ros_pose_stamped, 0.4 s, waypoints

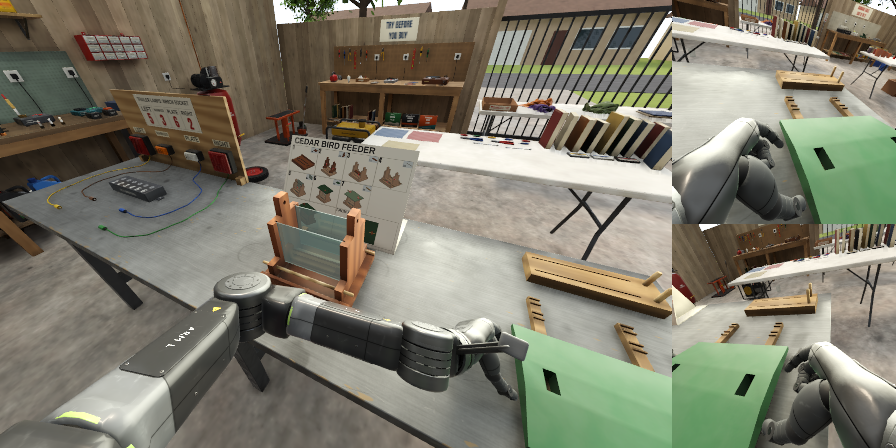R 282 -548 40, 19 72 -67, 96 -27 -2, 47, tips 15 4 123, 15 89 124, 6 44 75, -10 40 66, -21 39 60. L 361 -243 33, -18 -72 -67, -97 23 2, 47, tips 15 -4 124, 15 -90 124, 7 -43 74, -10 -40 66, -22 -39 59. Base. Head 11 31. Camera 129 14 493, 78 17 -60, 19 -98 -2
right_pose: {position: {x: 0.2816, y: -0.5477, z: 0.0402}, orientation: {x: -0.730, y: -0.549, z: -0.320, w: 0.253}}
right_gripper: {position: 0.0471}
right_thumb: {thumb_x: 0.0152, thumb_y: 0.0045, thumb_z: 0.1232}
right_index: {index_x: 0.0149, index_y: 0.0895, index_z: 0.1240}
right_middle: {middle_x: 0.0059, middle_y: 0.0436, middle_z: 0.0746}
right_ring: {ring_x: -0.0100, ring_y: 0.0404, ring_z: 0.0660}
right_little: {little_x: -0.0213, little_y: 0.0392, little_z: 0.0596}
left_pose: {position: {x: 0.3610, y: -0.2431, z: 0.0329}, orientation: {x: 0.569, y: -0.717, z: 0.243, w: 0.322}}
left_gripper: {position: 0.0472}
left_thumb: {thumb_x: 0.0147, thumb_y: -0.0044, thumb_z: 0.1236}
left_index: {index_x: 0.0150, index_y: -0.0896, index_z: 0.1238}
left_middle: {middle_x: 0.0065, middle_y: -0.0435, middle_z: 0.0744}
left_ring: {ring_x: -0.0098, ring_y: -0.0399, ring_z: 0.0658}
left_little: {little_x: -0.0218, little_y: -0.0395, little_z: 0.0591}
base: {forward: 0.0000, left: 0.0000, turn_left: 0.000}
head: {pan: 0.196, tilt: 0.549}

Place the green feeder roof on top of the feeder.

right_pose: {position: {x: 0.2822, y: -0.5480, z: 0.0323}, orientation: {x: -0.730, y: -0.549, z: -0.320, w: 0.252}}
right_gripper: {position: 0.0474}
right_thumb: {thumb_x: 0.0150, thumb_y: 0.0045, thumb_z: 0.1235}
right_index: {index_x: 0.0150, index_y: 0.0897, index_z: 0.1249}
right_middle: {middle_x: 0.0063, middle_y: 0.0435, middle_z: 0.0743}
right_ring: {ring_x: -0.0092, ring_y: 0.0399, ring_z: 0.0660}
right_little: {little_x: -0.0213, little_y: 0.0388, little_z: 0.0597}
left_pose: {position: {x: 0.3614, y: -0.2429, z: 0.0335}, orientation: {x: 0.573, y: -0.717, z: 0.237, w: 0.319}}
left_thumb: {thumb_x: 0.0150, thumb_y: -0.0048, thumb_z: 0.1233}
left_middle: {middle_x: 0.0065, middle_y: -0.0435, middle_z: 0.0745}
left_ring: {ring_x: -0.0098, ring_y: -0.0403, ring_z: 0.0660}
left_little: {little_x: -0.0216, little_y: -0.0395, little_z: 0.0592}
base: {forward: 0.0002, left: 0.0002, turn_left: 0.000}
head: {pan: 0.183, tilt: 0.549}
